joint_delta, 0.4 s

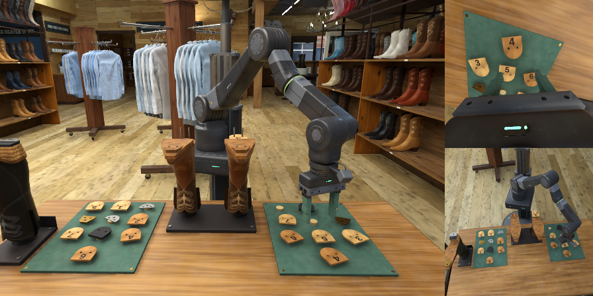R joints -51 62 56 1 61 14, 521 468 817, -1 1 -100, 59 -80 -1, 69. Torso joints 436. Base. Camera 1266 435 1209, -92 -29 -28, -30 95 -1

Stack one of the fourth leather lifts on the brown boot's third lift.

R500607369497521496500 B500500500
